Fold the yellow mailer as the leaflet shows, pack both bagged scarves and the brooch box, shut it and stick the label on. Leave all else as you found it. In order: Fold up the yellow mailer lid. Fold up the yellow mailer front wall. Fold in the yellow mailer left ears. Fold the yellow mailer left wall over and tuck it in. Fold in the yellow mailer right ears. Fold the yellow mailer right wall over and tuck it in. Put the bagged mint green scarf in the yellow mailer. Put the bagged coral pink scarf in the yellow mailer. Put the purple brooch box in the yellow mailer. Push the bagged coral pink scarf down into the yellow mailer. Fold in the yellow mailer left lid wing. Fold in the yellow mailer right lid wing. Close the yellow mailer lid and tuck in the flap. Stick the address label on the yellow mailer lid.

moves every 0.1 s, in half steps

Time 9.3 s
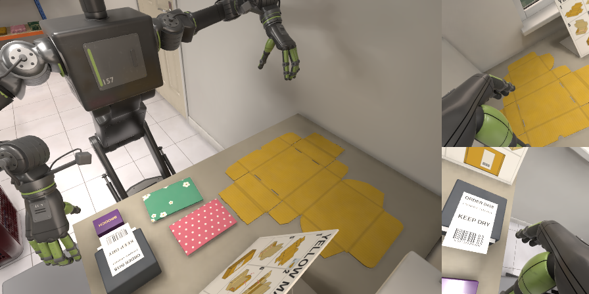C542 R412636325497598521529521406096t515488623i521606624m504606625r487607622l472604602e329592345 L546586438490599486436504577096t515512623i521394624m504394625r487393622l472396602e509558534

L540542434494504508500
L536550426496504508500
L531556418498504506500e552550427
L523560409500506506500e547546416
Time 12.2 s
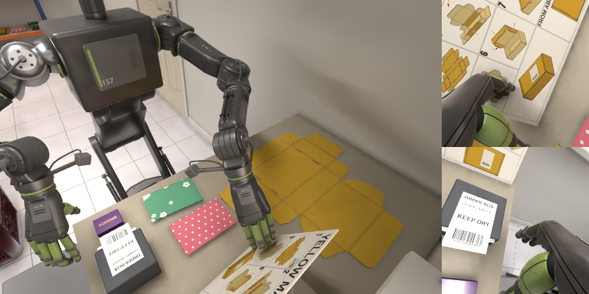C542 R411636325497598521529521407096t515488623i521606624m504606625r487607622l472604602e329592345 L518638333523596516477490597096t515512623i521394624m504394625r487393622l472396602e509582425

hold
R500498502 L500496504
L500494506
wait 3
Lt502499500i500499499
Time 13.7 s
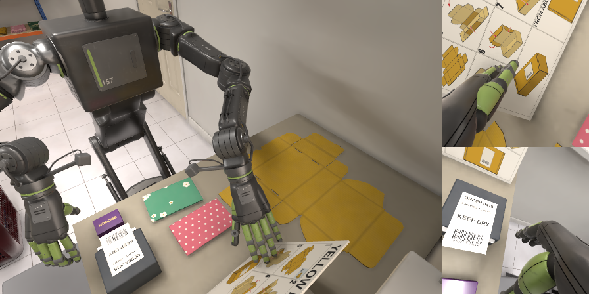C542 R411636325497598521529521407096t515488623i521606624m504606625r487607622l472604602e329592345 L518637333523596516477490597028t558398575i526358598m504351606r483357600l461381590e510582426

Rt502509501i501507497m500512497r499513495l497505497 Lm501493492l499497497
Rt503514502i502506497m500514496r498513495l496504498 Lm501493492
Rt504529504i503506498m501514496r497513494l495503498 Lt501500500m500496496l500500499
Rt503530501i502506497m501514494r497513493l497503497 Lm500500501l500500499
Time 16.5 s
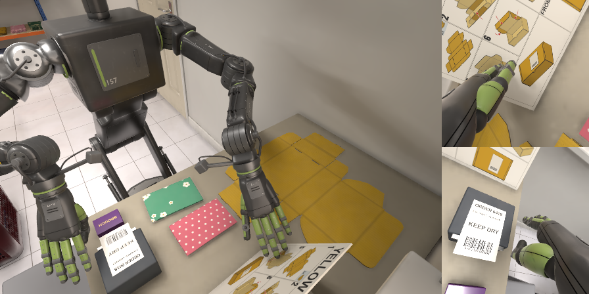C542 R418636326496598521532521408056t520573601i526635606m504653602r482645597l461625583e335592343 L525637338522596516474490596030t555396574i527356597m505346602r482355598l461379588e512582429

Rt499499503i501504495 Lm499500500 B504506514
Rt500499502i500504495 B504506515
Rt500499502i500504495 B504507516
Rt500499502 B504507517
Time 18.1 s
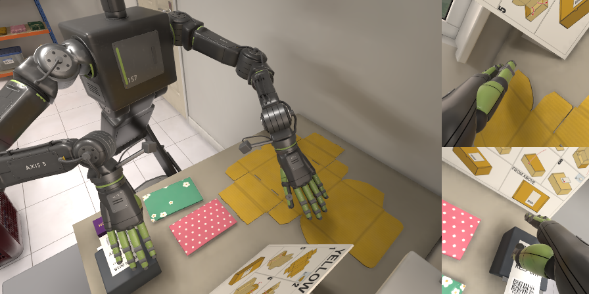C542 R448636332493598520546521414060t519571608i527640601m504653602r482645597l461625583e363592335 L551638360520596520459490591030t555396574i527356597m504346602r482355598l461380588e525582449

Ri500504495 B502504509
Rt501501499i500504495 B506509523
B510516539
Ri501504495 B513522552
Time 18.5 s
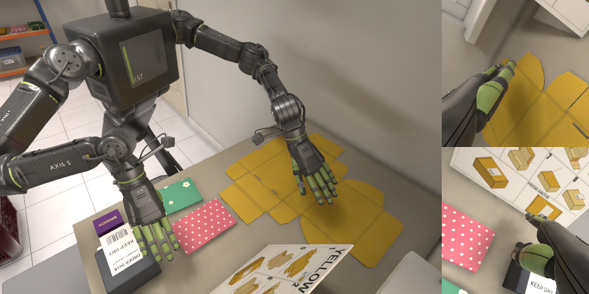C542 R463636336492598519553521418060t520572607i526642599m504653602r482645597l461625583e376592333 L564637373518596522452490587030t555396574i527356597m504346602r482355598l461380588e530582457

B515527562
Ri501504495 B516529567
B516529568
Ri500502497 B515527565
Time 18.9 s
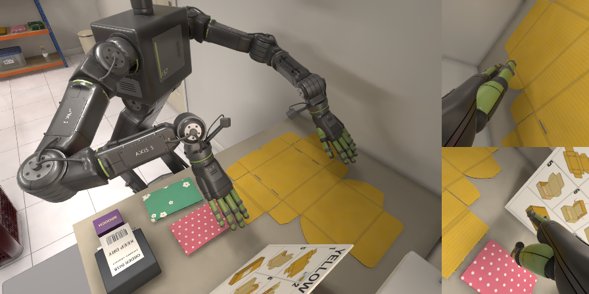C542 R500636355488598517569521430062t520572607i527646594m504653602r482645597l461625583e413592333 L591638411513596524435490575030t555396574i527356597m504346602r482355598l461380588e540582485

Ri500500499 B513523557
B511519546
Ri500502497 B508513531
B504506516
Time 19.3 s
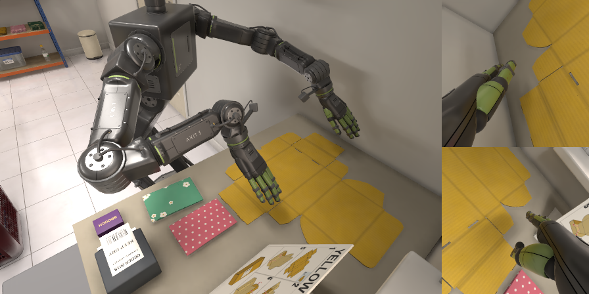C542 R520635369486598515577521439061t520572607i527644597m504653602r482645597l461625583e439591338 L603638437510596526426490567030t555396574i527356597m504346602r482355598l461379588e543582506

Ri500504495
hold
Ri500502497
Ri500499500
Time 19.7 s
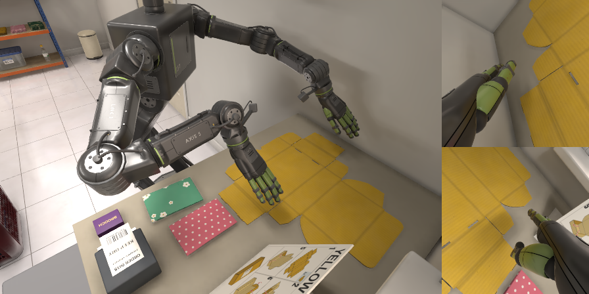C542 R519636368486598516577521440062t520572607i527646593m504653602r482645597l461625583e440591338 L602637436510596526426490567030t555396574i527356597m504346602r482355598l461379588e543582507

Ri500498502
Ri500497503
hold
Ri500499502
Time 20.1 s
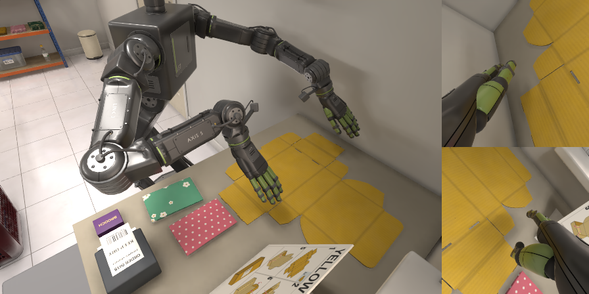C542 R520636369486598515577521440061t520572607i527643596m504653602r482645597l461625583e441592338 L603638436510596526426490567030t555396574i527356597m504346602r482355598l461379588e543582507

hold
L498498502
R496514504 L502516502
R494538506 L506540502
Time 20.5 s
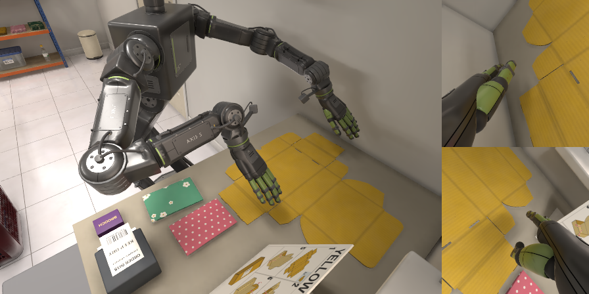C542 R519638369486598515577521440061t520572607i527644597m504653602r482645597l461625583e440592338 L603640436510596526426490567030t555396574i527356597m504346602r482355598l461379588e543583507

R492560506 L508562500
R490572503 L510572499
R488570503 L510570499l500501501
R490558505 L508558498l499498497
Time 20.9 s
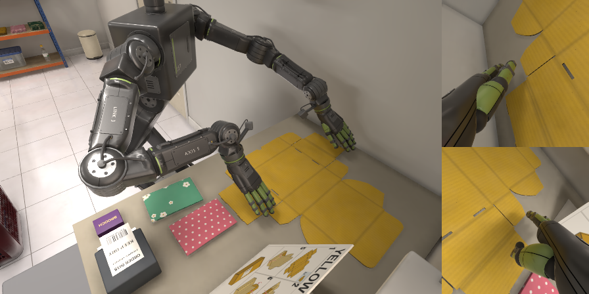C542 R517653369486598516577521440061t520572607i527644597m504653602r482645597l461625583e437596339 L606655435509596526426489567030t555396574i527356597m504346602r482355598l461380589e540590501

R492536506 L504534500
L500512504
hold
hold
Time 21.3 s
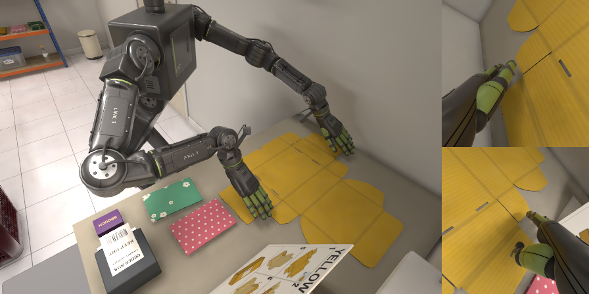C542 R516656370486598516577521440061t520572607i527644597m504653602r482645597l461625583e437597340 L606659435510596526426489567030t555396574i527356597m504346602r482355598l460379588e538592498

Ll500498497
hold
hold
R500496500
hold
R500498502
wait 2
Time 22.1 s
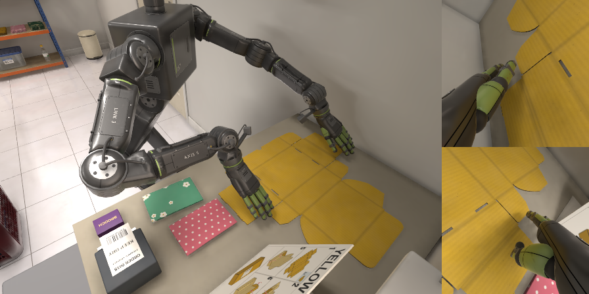C542 R517656369486598516577521440061t520572607i527644597m504653602r482645597l461625583e437597340 L606659435510596526426489567030t555396574i527356597m504346602r482355598l461380588e538592498

R498514508 L494514504
R497532512 L490532503
R499536514 L486536503
R499530514 L488530505
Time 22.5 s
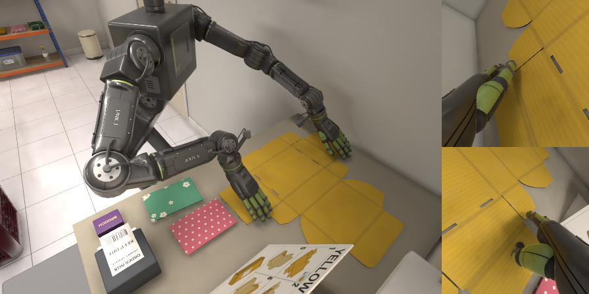C542 R517662371486598516577521440061t520572607i527644597m504653602r482645597l461625583e437601341 L605665436510596526426489567030t555396574i527356597m504346602r482355598l461380588e537595498

R497520516 L485520509
R495510520 L483510513
R493504524500498500500m501498503 L477506523500498500500i500500499e508500534
R493502526500494502500m503496506 L474502533500494502500m501501501
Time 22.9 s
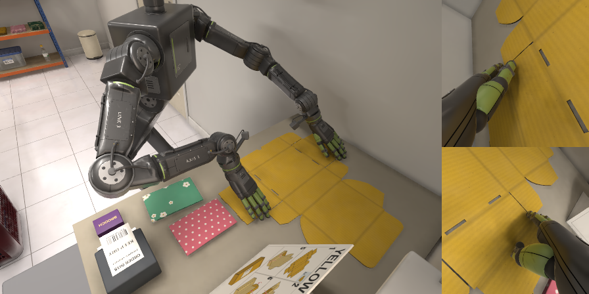C542 R516665374487598515577520440062t520572607i527644597m503656599r482645597l461625583e438603343 L601668438511596525426491567032t555396574i527355595m504345600r482355598l461379588e538597503

R493502526500492502500m503496506 L476500543502492502500i500502502
R495500526502492502500m504493509 L475502549502492502500m501502502
R497500526502490502500m505494508 L473502553502490502500m501503503
R496502528502488502500m505498503 L471502557502490502500i500502503m500503504
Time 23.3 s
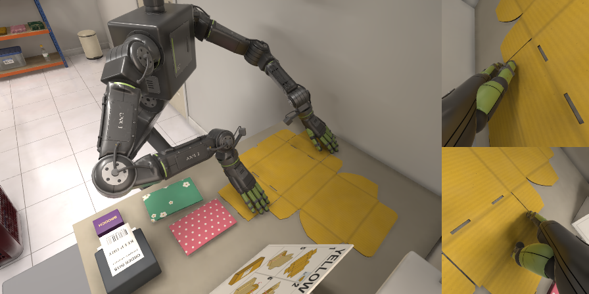C542 R516665379486598513580519444062t520572607i527644597m504655601r482645597l461625583e438605344 L596667447509596526422491562032t555396574i527355595m505345600r482355598l461379588e539597516

R494504532502486504500m505503497 L469502560502490502500m500504504
R494504534502486504500m504504495 L469502562502488502500i500503504m500504504
R498500532502486502500m503504495 L469502562502486504500m500504504
R498500532502486502500t499497503i500501499m501501498r501499501 L467502562502488504500m500504504
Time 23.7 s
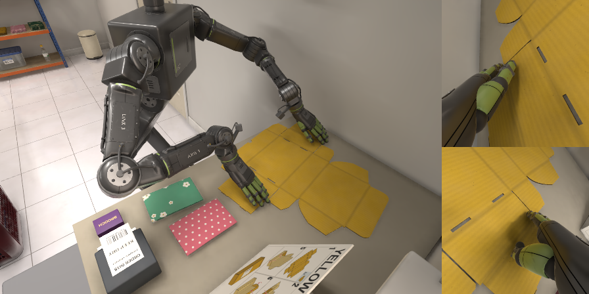C542 R515665385485598512585519451063t520573606i527644596m506658596r482646597l461625583e440607345 L590667459507596526417491555030t555396574i526356596m505346601r482355598l461379588e538598530

R498500530502488502500t499495504i500502496m499501498r501498502 L467502560502488504500i501502502m500503504
R498500530502488502500t498492506i500503495m497502497 L469504556502488504500e492496546
R498500528502488502500m496504494r501497503 L471504553504490504500m500503504
R499502526502490502500t499492505i500503496 L473502549504490504500i500503503
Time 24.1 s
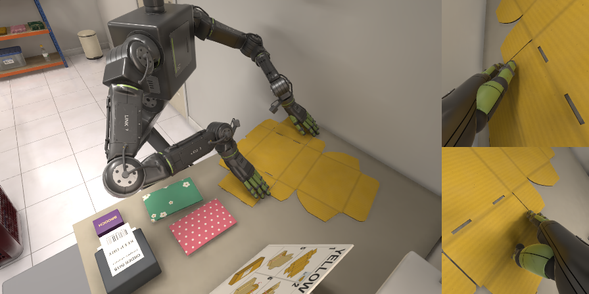C542 R515665391484598511589519459067t518570608i527645595m503660594r482644598l461625583e442609346 L584667471505596526413491549030t555396574i528356596m505346601r482355598l461379588e536598541

R499502522500492502500t499492506i501502497m499500500r502499501 L478504541502492504500
R497500516500494502500t500492506m502496506r502501500 L484502531502494502500
R500486502t500491506i501500500m502495507r501502499e506486492 L491484520l500501501
R501472486500494502500i500501498m502496505r499501499e503472484 L494468508502500504500i499502503
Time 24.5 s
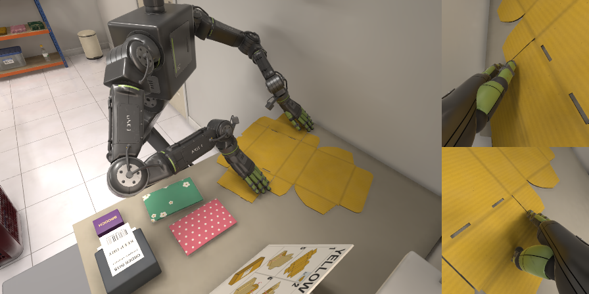C542 R515664393483598511591520462072t517564613i527645595m504657597r484645598l461625583e443609346 L580666477504596527411491545028t555396574i527358598m505348604r482355598l461380588e534597547

R506468460498486498500t501497502m501496505r498501498 L482466505496506504500i499500500m500501501l499498497
R505478442498478494500t502508495r498503496 L459474510490514501500i500498498m500498498l499496495
R506484422495470490500t502511493r499504495 L437484519484524501500i500498498m500497497
R507486410495462488500t501511492i500503496r500504495 L422490526478532501500
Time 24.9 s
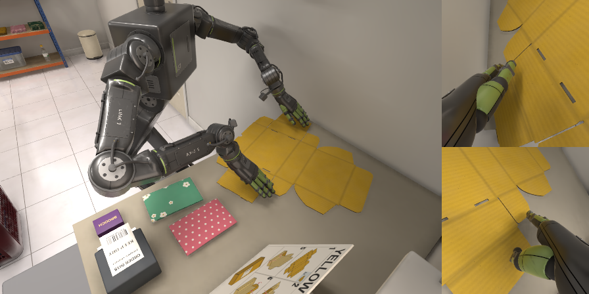C542 R517659381485599506596515477067t518567611i527644597m505654602r482646597l461625583e438598340 L573661479505598519417494555029t555396574i527357597m505347603r482355598l460380588e530594556

R515490409495458488500t501508493r500502497 L414494529476534501500
R527496413497458486500 L414494529474534501500e444476581
R542506428501456484500i500501499 L422498528476534501500
R551514441501456484500r500502497 L428502526478532501500
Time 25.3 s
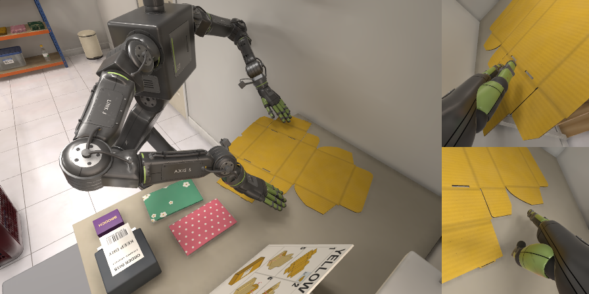C542 R523659362495600501599505509060t519575604i527646594m505654602r482646597l461625583e433588337 L555660484508600500434505575030t555396574i527356597m505346602r482355598l460379588e518590574

R555516451503458484500t500499501 L437510525480530499500
R555516455503460486500t500499502 L447514525482528497500l500501501
R552516457503460486500t500498502r499503496 L448520527484530497500l500498497
R550516459503462484500t499498502 L448528529482532495500
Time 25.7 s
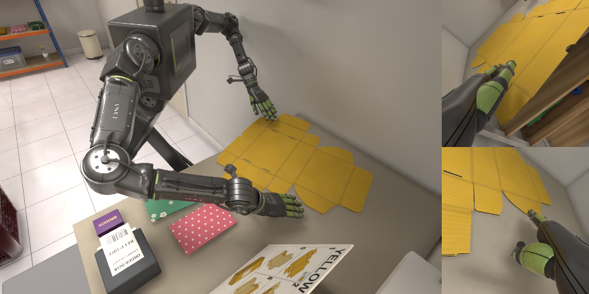C542 R536663351504600504592494538061t519574606i527646594m505654602r483646597l461625583e441594339 L542663489508599485453517587030t555396574i527356597m505346602r482355598l461380589e508586583

R542514464503466486500t500498502 L450534529482534493500
R523508481500480492500r500501498 L454536528484530493500
L463534522486524493500
L475534515492514498500
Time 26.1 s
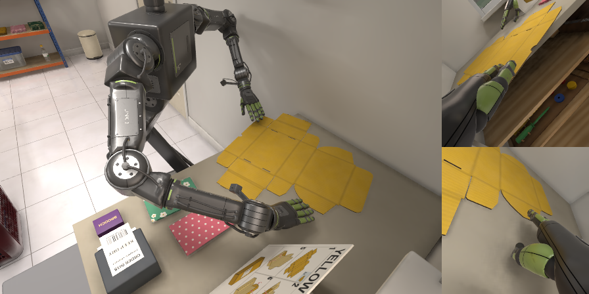C542 R543665347510599506584488552063t519572608i527646594m505653602r482646597l461625583e448600342 L533671494508596471475530592030t555396574i527356597m505346602r482355598l461379588e506584585

Rr500503496 L490532505496506500500
R498498500500500500500 L498530500
Rt500501499r500503496 L500528498
Rr500501499 L500526500m500499499
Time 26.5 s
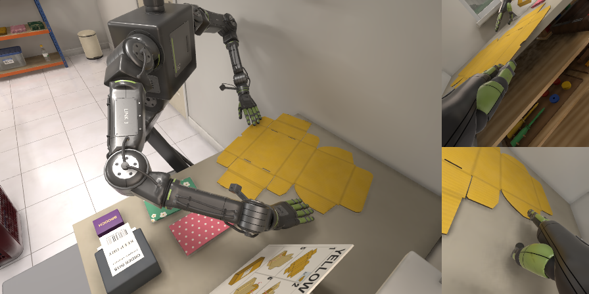C542 R543665346510599506584488552063t519572608i527646594m505653602r482647595l461625583e448600342 L531678495507595469478532592031t555396574i527356597m505345601r482355597l461379588e506588584

R498498502 L498524502m499500499
L498516502
L498508500
Lm500503504
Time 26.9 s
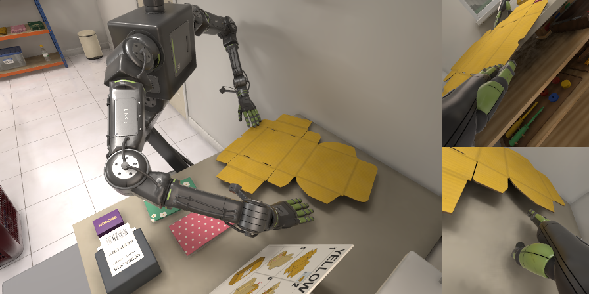C542 R542665347510599506585488552062t519573607i527646594m505653602r482648594l461625583e448600342 L531681495508595468478533592031t555396574i527356597m504344598r482353595l461379588e506591583

Lm500504506r500503503
L498502502m500503504
Lm499505505r500503504
Lm499503503r500503504
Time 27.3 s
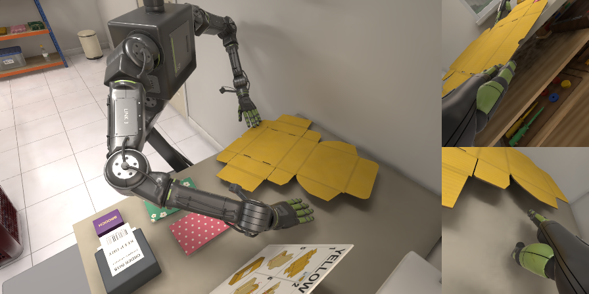C542 R542665347510599506585488552062t519573607i527646594m505653602r482648594l461625583e448600342 L532681495508595468478533592031t555396574i527356597m504345599r482354596l461379588e506591583

Lm499505506l500501501
L498506502r500502502l499498497
L498508502m500505506
L498510502m500505506r501503502
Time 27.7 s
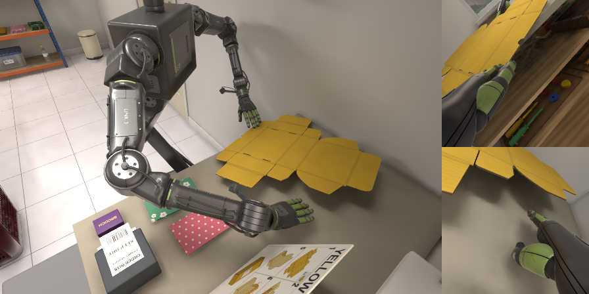C542 R542665347510599506585488552062t519573607i527646594m505653602r482648594l461625583e448600342 L532682495508595468478533592030t555396574i527356597m504345601r482355597l461380589e506591582

L498508502m500505506r501503503
Lm500506506
Lm500504504r500503503
Lm500504504r500502502
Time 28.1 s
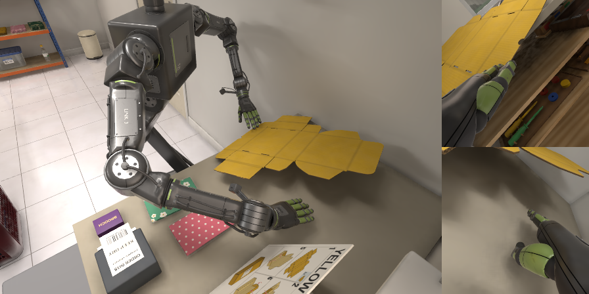C542 R542665347510599506584488552062t519573607i527646594m505653602r482648594l461625583e448600342 L532683495508595468478533592030t555396574i527356597m504347603r483357599l460379588e506592582

Lm500504504r500500501
Lr500499500
R502498504500498500500
R509498515500494498500e512500501 L498502502
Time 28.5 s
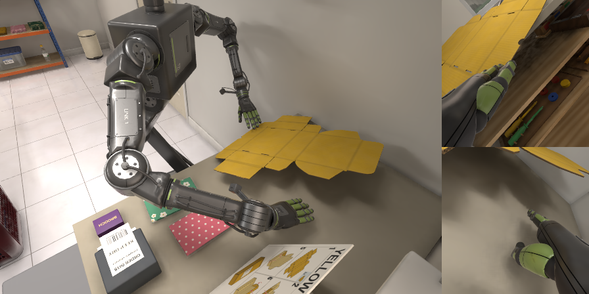C542 R543665347510599506584488553062t519573607i527646594m505653602r482648594l461625583e449600342 L531683495508595468478532592030t555396574i527356597m504347602r483356599l460379588e506592582

R523498527502492496500e522504505
R540498544502488496500 Lr500501501
R555498559502486496500 Lm500503504
R563498565504486492500 Lr500501500
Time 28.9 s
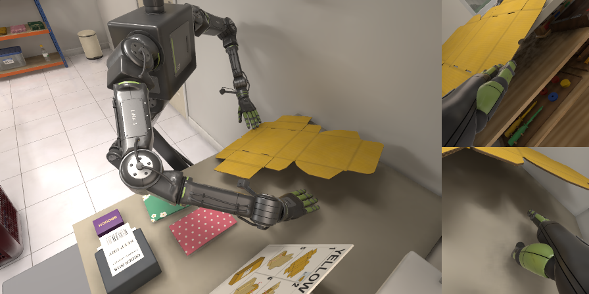C542 R551665356512599509579485559062t519573607i527646594m505653602r482648594l461625583e457603345 L531683495508595468478532592030t555396574i527356597m504347602r483356599l460379588e506592582

R559498563509488490500 Lm500503503r500500499
R547500553511492489500 Lr499499498
R536498542511494485500 Lr499500499l500501501
R521500523511494485500 Lr499499499l500498497
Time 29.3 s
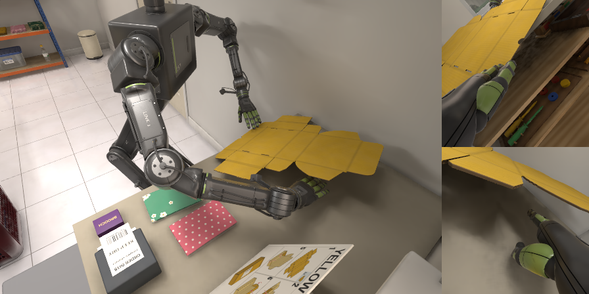C542 R563665368520596517573474563062t519573607i527646594m505653602r482648594l461625583e466609352 L532683495508595468478532592030t555396574i527356597m505347602r482356597l460380588e506592582

R512498509511496487500 L498496500m499503504
L498478496r500500501
R500498500502500498500 L501462490r500500501
R498498500 L503462476504500500500
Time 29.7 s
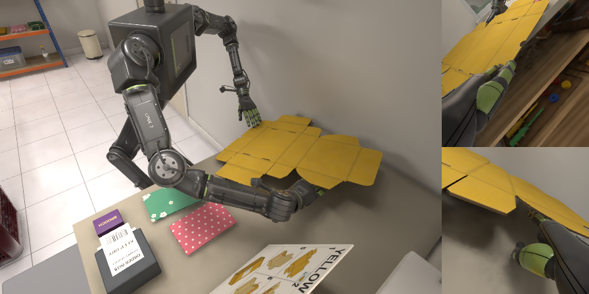C542 R565665369525594522570466563062t519573607i527646594m505653602r482648594l461625583e467611354 L532679494507595469478532592029t555396574i527356597m504349605r482355598l461379588e506590583

L506466460504500500500m500499499
L509472436506500502500m500498497
L515474417506502502500m500497497
L517476411506502502500
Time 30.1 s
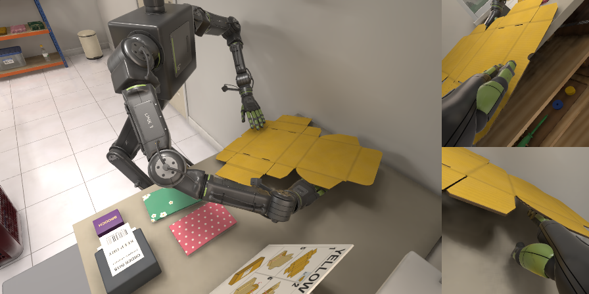C542 R565665369525594522570466563062t519573607i527646594m505653602r482648594l461625583e467611354 L534673481506596473478528593030t555396574i527356597m504347603r482355598l461379588e513591578

L517478415506500500500
L514488433504500500500
L509502452502500500500
L503522474
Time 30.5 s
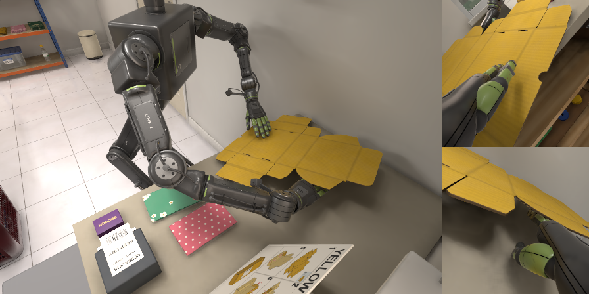C542 R565666369525594522570466563062t519573607i527646594m505653602r482648594l461625583e467611354 L538671466505597476478524594030t555396574i527356597m504346602r482355598l461379588e522596567

L501540488m501503503
Ri500501498 L498548494m501504503r500499499
R500496502i501503496 L498550496m501504503r501500500
Ri501503495 L496540502m501505505r501502502
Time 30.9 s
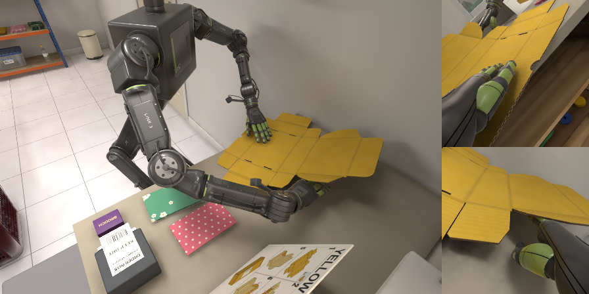C542 R564666369525594522570466563062t519573607i527645595m505653602r482648594l461625583e467611354 L539677463508596472478529593033t555396574i527355595m504342596r482351592l461377586e520603565

Li500502502m501506508l500503502
Ri501503495 Li500503503m501507509r500504505l499500499
Li500504504m501508510r500505505
Lr500505506
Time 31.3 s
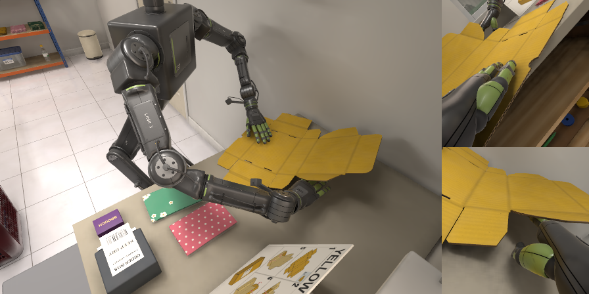C542 R564666369525594522570466563062t519573607i527646594m505653602r482648594l461625583e467611354 L539678463509595470479531593033t555396574i527354594m504342596r482352593l461377586e518604565

Lm502508510r501506506
R500488500502498498500 Lm502509511r501506506l498500498
R498458498502490498500i500504495 Lm502509511r501506506l498500497
R496430500502484498500 Li500503504
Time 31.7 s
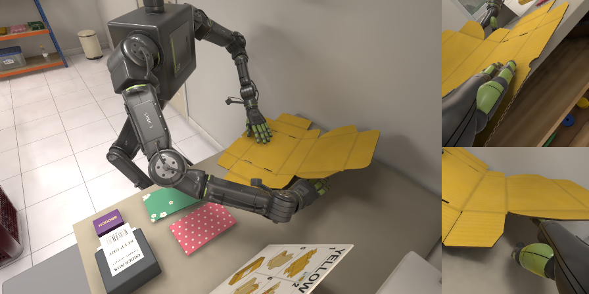C542 R565662369525594524568465565062t519573607i527647593m505653602r482648594l461625583e467610353 L539678462509595470479531593033t555396574i527355594m504343597r482352594l460377585e518604565

R486416505500482498500i500503495e495464474 Lm502510511r500505504l499499496
R471418514498484502500i500501498e482462467 Lr500506505l499497495
R455418524494486506500i500498503e466460462 Li500505506m502511512r500505504l500498500
R438424535490486507500i501493509e454458461 Lm502511513r500506505l501499500
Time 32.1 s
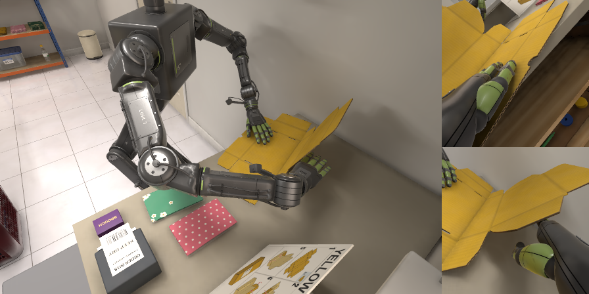C542 R559645372521595525560467573063t519573607i526648591m505653602r482648594l461625583e463602346 L539678462507595471478530593033t555396574i527354593m504343597r482353593l458374580e519604565

R426434544487490511500i502491511 L494520506510500505500i500506507m502512513r501506506l501502503
R419450552483492513500i503490511 L494522504506498502500i499506507m502513514r501506507l501503504
R415466555479494515500i503493507 L494524504506498502500i499507508
R413478557479496517500i503499501 L492524506506498502500m502514514r500505507
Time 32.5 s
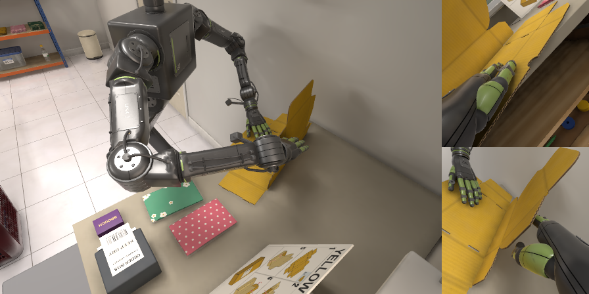C542 R541634382511599513558483580057t519573607i527637604m505653602r482648594l461625583e452592339 L539679462508594467478534591031t555396574i527355595m504345599r482355595l460377585e517605565

R417494556479498517500i503504495 L494524506506498502500r500506507
R425508550479498517500i502505494 L494524506506496502500i500506507m502514514r501506507
R444524541477498517500i501505494 L494524508r501507508
R462538530477500517500i500507491
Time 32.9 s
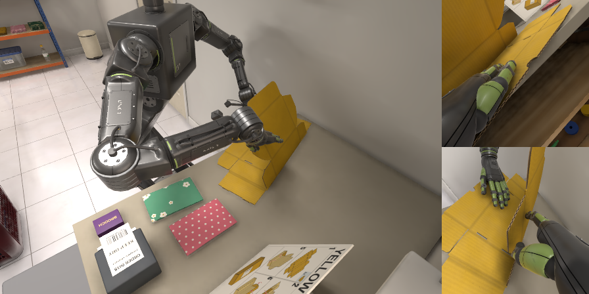C542 R525636391498600496558504581060t519573607i528642598m505653602r482648594l461625583e448589338 L538679461510592463477538589030t555396574i527357597m504346601r482356597l460377585e514609565

R481548519481500513500i499508490 Lm502513513r501506507
R494546508487498509500i498505494 Lr501506507
R500528502494498506500i498499502 Li499505505
R502504498500500502500i499495507 Lr500505506
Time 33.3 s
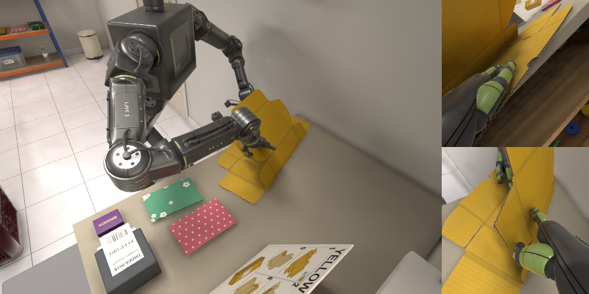C542 R522644393491599486557517580064t519573607i526649589m505653602r482648594l461625583e452592339 L539679461510592463477538589030t555396574i527357598m504347602r483356598l460377585e514609566

R511476491508500494500i501493509 Lm502513512r500505505
R523458481517500487500i503492510
R533454474521500483500i505491509 Lr500505505
R546460466521500485500i506492508 Li499504504r500504505
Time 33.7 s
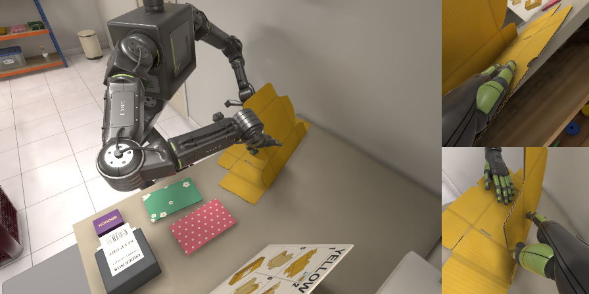C542 R527637390498600497558503581059t519573607i527640600m505653602r482648594l461625583e449590338 L539679461510592463477538589030t555396574i527357597m504347602r482356598l460377585e514609566

R565472455519498487500i504497503
R579484448517498489500i501504496e534512510
R583502444515502491500i497510490e545516514 Lr500503504
R581514446510504493500i493510489
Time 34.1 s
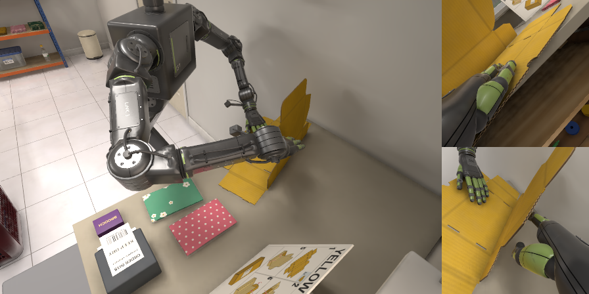C542 R543634379507599510558488581060t519573607i529642599m505653602r482648594l461625583e456592340 L539679461510592463477538589030t555396574i527357597m504346602r482355598l460377585e514609566

R569522450506504494500i495506493 Lr500504505
R553524451502504496500i499500500 Lr500504504
R525524443498506500500i502498502
R497518436496506502500i502498502 Lr500505505
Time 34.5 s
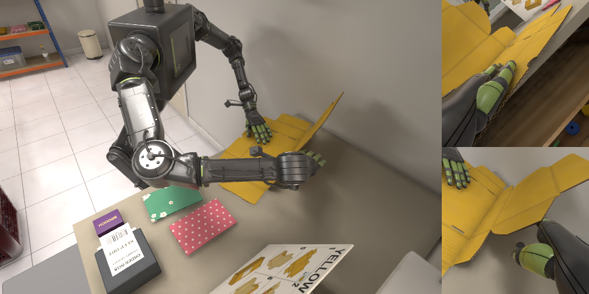C542 R555639368509599513560484578062t519573607i526646594m505653602r482648594l461625583e465596344 L539679461510592463477538589030t555396574i527357597m505347602r483355598l460377585e514609566

R474510430494508502500i501498502 Lr500504503
R454502429494510504500 Lr500503503
R435494436492510508500i500499502 Lm501513512r500503502
R425488446490512507500e430464470 Li498503504r500503502
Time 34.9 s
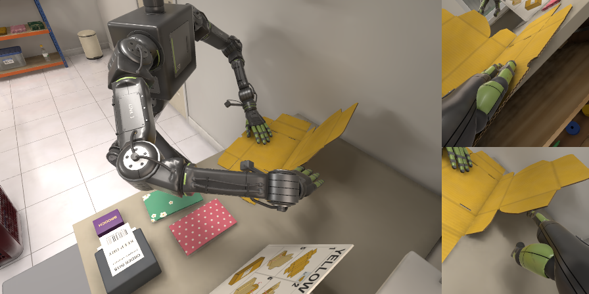C542 R546640352507599508566489575061t519573607i527644596m505653602r482648594l461625583e456593340 L539679461511592463477538589029t555396574i527357597m505347602r483356599l460377585e514609566

R428486454492512508500i500499501 Lr500503501
R440486465494510508500i500500499 Lr500502500
R467494482i500500499 Lr500501499
Li499503503r500503501
